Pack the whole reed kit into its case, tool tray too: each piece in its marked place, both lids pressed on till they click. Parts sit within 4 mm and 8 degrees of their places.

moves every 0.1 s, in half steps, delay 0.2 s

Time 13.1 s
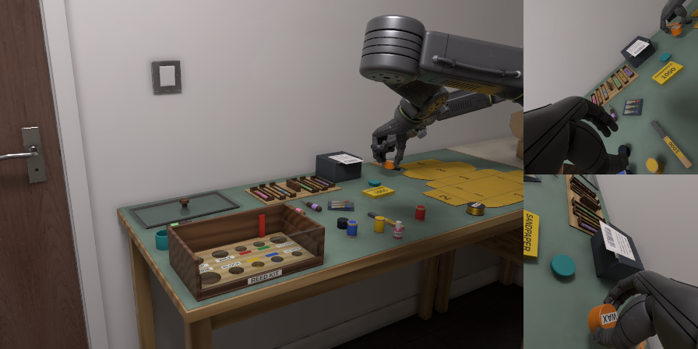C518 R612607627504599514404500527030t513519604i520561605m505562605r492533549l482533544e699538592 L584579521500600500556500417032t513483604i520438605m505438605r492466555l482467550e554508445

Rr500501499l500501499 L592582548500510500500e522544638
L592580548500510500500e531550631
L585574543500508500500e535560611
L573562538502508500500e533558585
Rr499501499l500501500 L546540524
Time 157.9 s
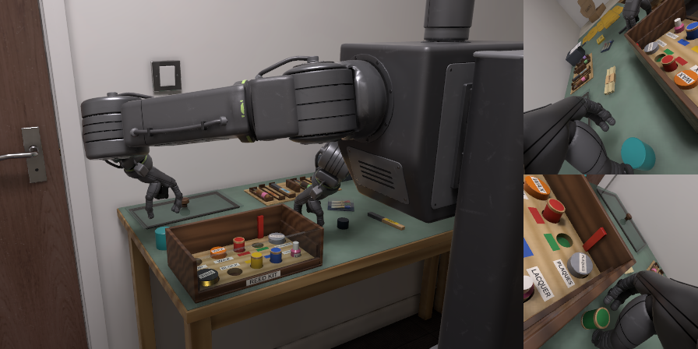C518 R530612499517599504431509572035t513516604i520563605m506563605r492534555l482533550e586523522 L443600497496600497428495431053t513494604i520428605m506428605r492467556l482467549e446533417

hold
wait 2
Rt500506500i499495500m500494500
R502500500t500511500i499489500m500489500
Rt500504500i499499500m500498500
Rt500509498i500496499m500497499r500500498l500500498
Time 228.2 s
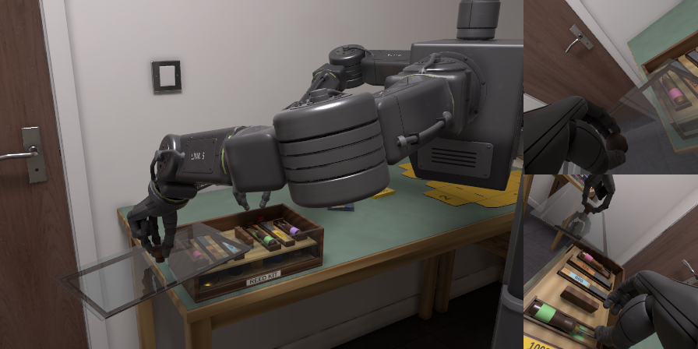C518 R499590487496600500403496476024t513521605i518557606m503557605r490557602l477559592e561522554 L461586428500600499574500433019t512477604i521446605m505444605r492464547l482465543e517524351

R552506599500550498500e558506551 L582498617502524500500e441502553
R552506599500548498500e560506547 L583496615500524500500e436500563
R552510599500548498500e560506545 L582496617500524500500
R552512601502548500500 L582498617500524500500
R552518599502548500500 L579504611500524500500
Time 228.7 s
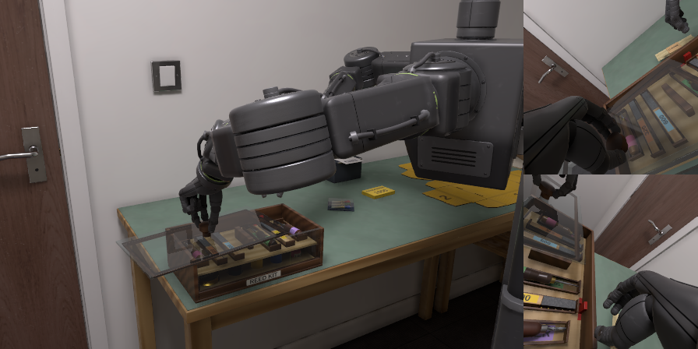C518 R509591508496600501401496512024t513521605i518557606m503557605r490557602l477559592e573523565 L478586453499600500561500421019t512477604i521446605m505444605r492464547l482465543e505524362

R552522599500548500500 L572508598502522500500
R550526593500546500500e560518529 L556508575502516500500
R545524584500542500500e550510522 L535504543
R535518563502532498500e535506515
hold
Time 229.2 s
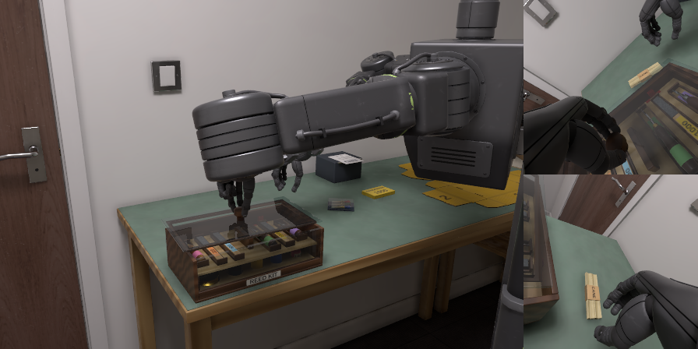C518 R519596528497600502410496544024t513521605i518557606m503557605r490557602l477559592e587527572 L491588472499600500549500413019t512477604i521446605m505444605r492464547l482465543e494528378

R509502513
R502500502500502500500
hold
Lt506468486i496517493
Ll501502502
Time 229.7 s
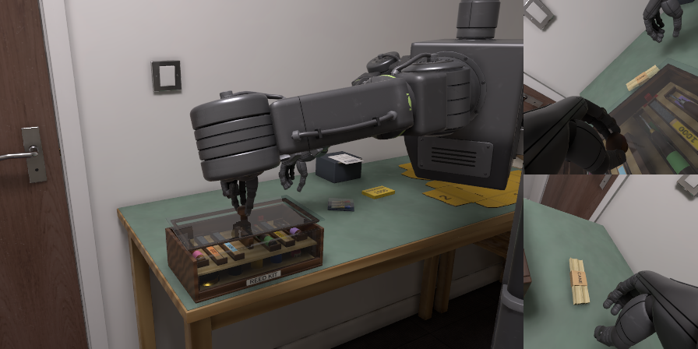C518 R521597533498600503414497551024t513521605i518557606m503557605r490557602l477559592e590527573 L491588473499600500549500413019t512477604i521446605m505444605r492464547l482465543e494528379

hold
Li498518493
Lt502468486m500515493l501501502
Ll501501501
Lt500469486m500514494
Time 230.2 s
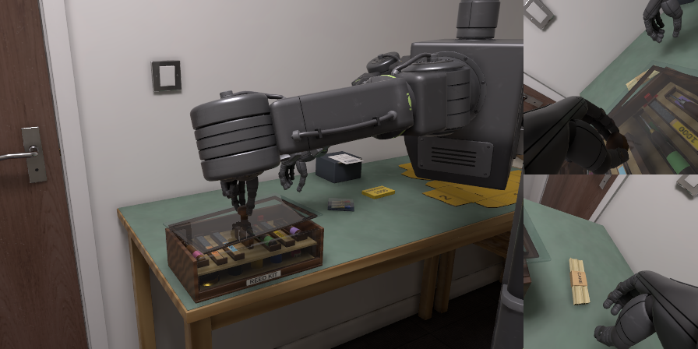C518 R521597533498600503414497551024t513521605i518557606m503557605r490557602l477559592e590527573 L491588473499600500549500413020t515478604i519445605m505445605r492463547l482467545e494528379

hold
hold
hold
hold
L504506502500504502500
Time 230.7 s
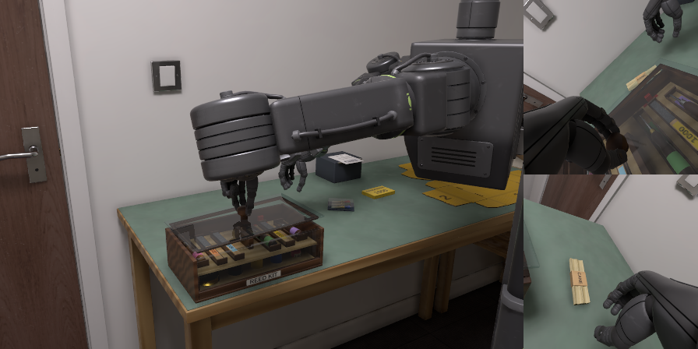C518 R521597533498600503414497551024t513521605i518557606m503557605r490557602l477559592e589527573 L491588473499600500549500413020t513477604i520446605m506444606r492464547l483468545e494528379

L504514502500508504500
L504518502
L502514502500504504500
L502512500
L502512500
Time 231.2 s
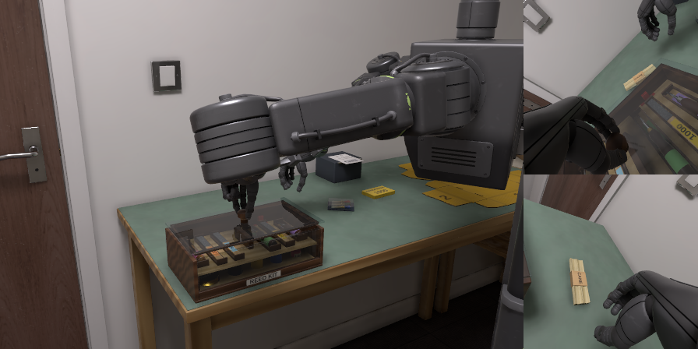C518 R521597533498600503414497551024t513521605i518557606m503557605r490557602l477559592e589527573 L492591473498600500546501411020t513477604i520446605m506444606r492464547l483468545e494529379

hold
hold
hold
L502498498
hold
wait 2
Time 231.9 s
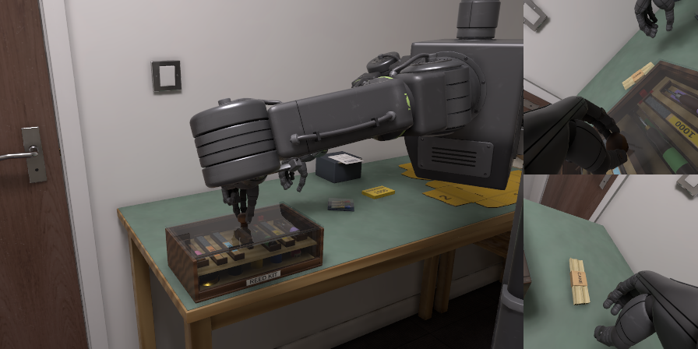C518 R521597533498600503414497551024t513521605i518557606m503557605r490557602l477559592e589527573 L492593473497600500546501411020t513478604i520446605m506444606r492464547l483468545e494530379

L502502500t500484496i500501500m500502499r500503509l499499505
L502506500t500491498i500503499m500504498r500503508l499499504
L502510500t500487497i500506498m499507497r500501504l500498501
L502514500t501485496i499509497m499509497r500500498l501499498
L502518500i499508498m500508498
L502520498r500500498l500500498e498502506
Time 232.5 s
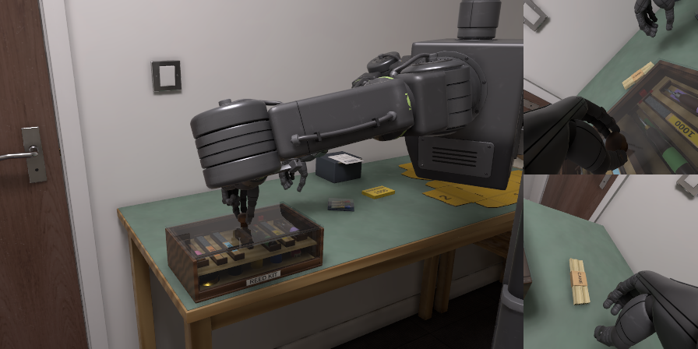C518 R521597533498600503414496551024t513521605i518557606m503557605r490557602l477559592e589527573 L492593473497600500546502411021t513478604i520445605m505444605r492466553l482467548e494530380

L502524498r500500498l500500498
L500526498
L500524498i499506499r500500498l500500498
L500522500r500499498
L500522500l500499498
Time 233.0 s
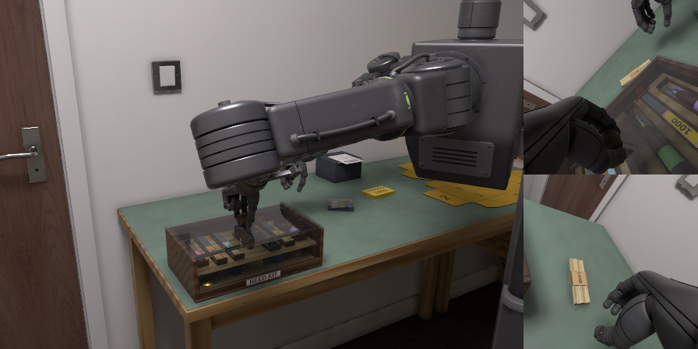C518 R521597533498600503414496551024t513521605i518557606m503557605r490557602l477559592e589527573 L492596473497600500546501411014t514475604i520448605m505447605r492466550l482467545e494531380

hold
Lr499499499
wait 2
L498514500
L498508500
L498502500
L500498500
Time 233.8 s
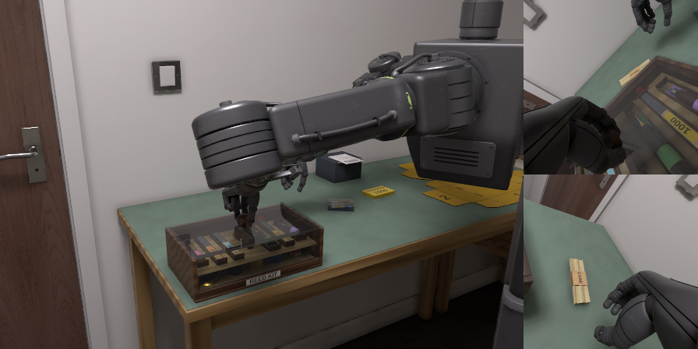C518 R521597533498600503414496551024t513521605i518557606m503557605r490557602l477559592e589527573 L492596473497600500546501411014t514475604i520448605m505447605r491465548l482466543e494531381

L500496500
L500494500
hold
Lt499487497r500499499l500499500
hold
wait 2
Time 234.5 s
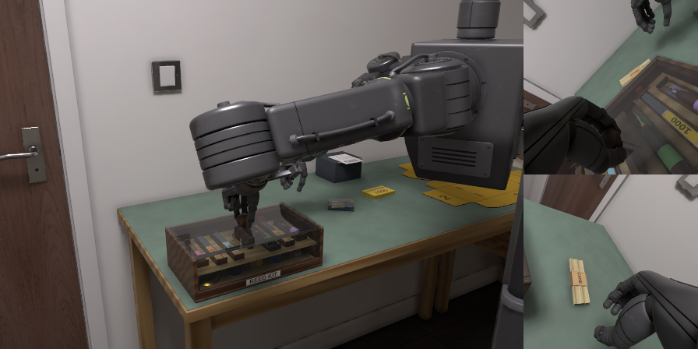C518 R521597533498600503414497551024t513521605i518557606m503557605r490557602l477559592e589527573 L492596473497600500546501411015t514475604i520447605m506447605r491464547l482465543e494531380

L500496500t500491498i499503499m500503499
L500498500t500497499i500501499m500501499
Lt500501500i500499500m500499500
Lt500501500i500499500m500499500
Lt500502500i500498500m500498500
Lt500502500i500498500m500497500
Lt499505500i500494500m500494500r500501501l500501501
Lt498512500i500489500m500489500l500500502
Lt498515500i500485500m500486500r500502505l500501503
Lt499515500i499484500m500485500r500501503l501502505
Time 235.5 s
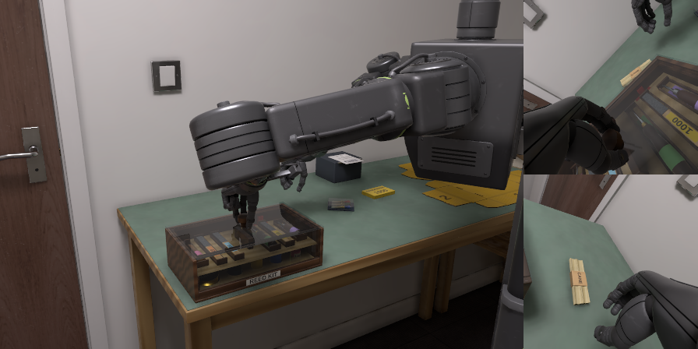C518 R521597533498600503414497551024t513521605i518557606m503557605r490557602l477559592e589527573 L491596473497600500546501411026t514480605i521442605m506441605r491464548l481465543e494531380

Lr500502503
Lr500500504l500500502
Ll500500501
Ll500500501
Lr500500502
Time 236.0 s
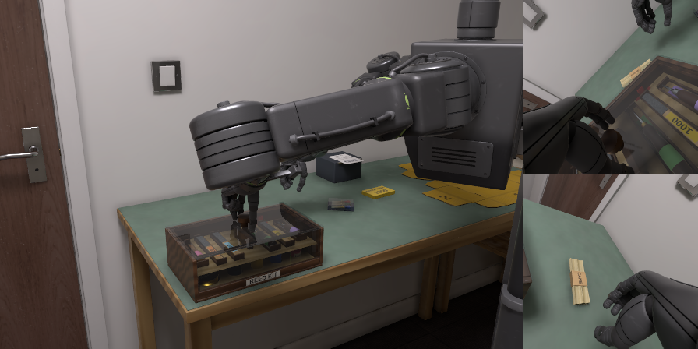C518 R521597533498600503414497551024t513521605i518557606m503557605r490557602l477559592e589527573 L492596473497600500546501411060t513497605i520424605m506425605r492467553l482467548e494531380

Lr500500501
Ll501500501
L502500500
hold
L502494500
L502488498
L502480498
L504470498
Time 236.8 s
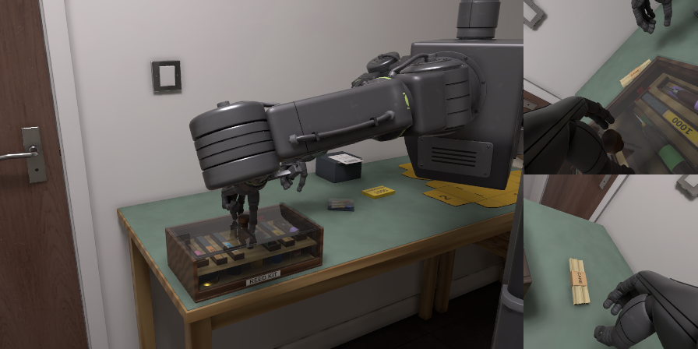C518 R521597533498600503414497551024t513521605i518557606m503557605r490557602l477559592e589527573 L492595473497600500546501411060t513497605i520424605m506425605r492466556l482467550e494531380

L510444495
L517420491
L530406482
L540410477
L549430472e512468475
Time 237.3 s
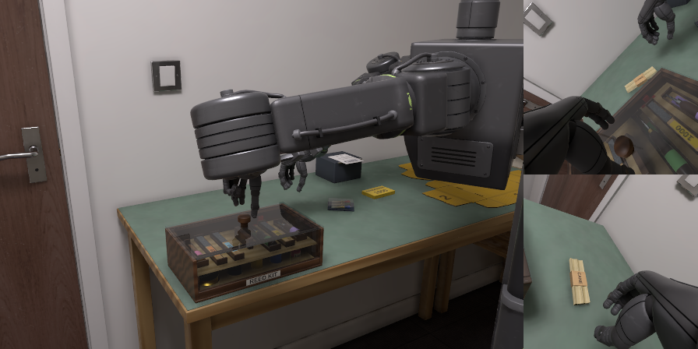C518 R521597533498600503414497551024t513521605i518557606m503557605r490557602l477559592e589527573 L494583472497600500546502411060t513497605i520424605m506424605r492466556l482467550e495526377

L549452472
L536476479
hold
L508496497
hold
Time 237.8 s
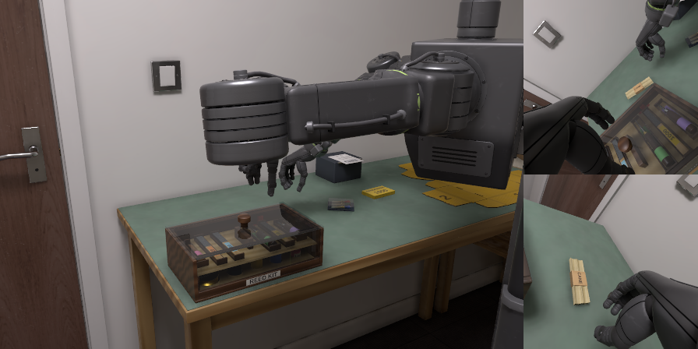C518 R521597533498600503414497551024t513521605i518557606m503557605r490557602l477559592e589527573 L502573467497600500546502411060t513497605i520424605m506424605r492466556l482467550e497522372

hold
hold
hold
hold
hold
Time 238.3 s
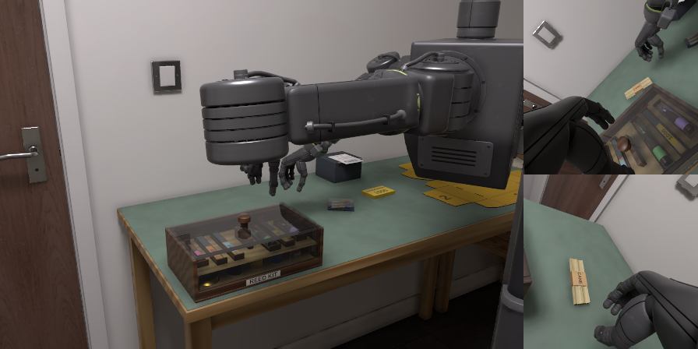C518 R521597533498600503414497551024t513521605i518557606m503557605r490557602l477559592e589527573 L502573467497600500546501411060t513497605i520424605m506424605r492466556l482467550e497521372

hold
hold
hold
hold
hold
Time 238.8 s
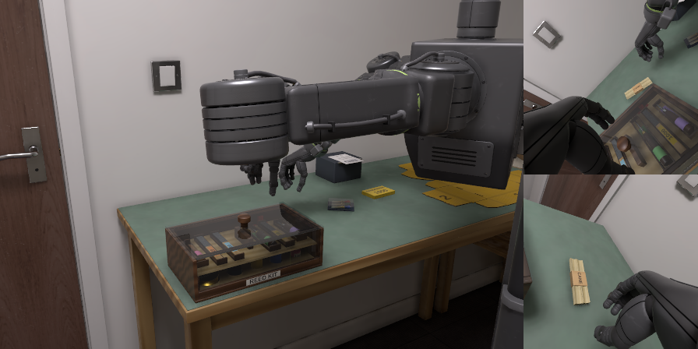C518 R521597533498600503414497551024t513521605i518557606m503557605r490557602l477559592e589527573 L502573467497600500546501411060t513497605i520424605m506424605r492466556l482467550e497521372

done
